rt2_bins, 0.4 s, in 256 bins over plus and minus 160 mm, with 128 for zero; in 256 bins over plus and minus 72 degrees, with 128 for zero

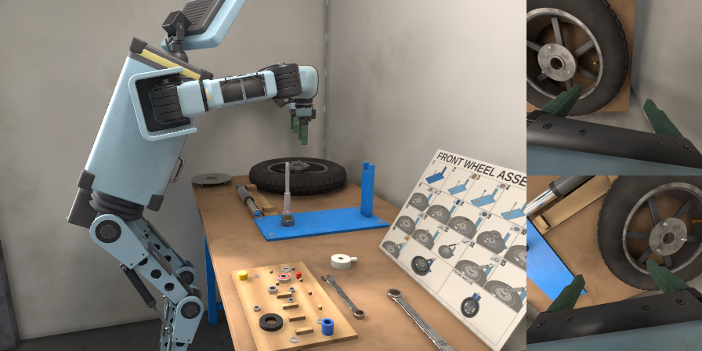R 559 8 224, 0 1 -100, 28 96 1, 110. L 649 327 223, -1 0 -100, 28 96 0, 110. Base. Camera -2 -1336 449, 28 93 -25, 96 -29 -2

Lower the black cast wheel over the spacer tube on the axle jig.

0 125 127 63 128 128 128 0 126 126 63 128 128 128 0 128 128 128
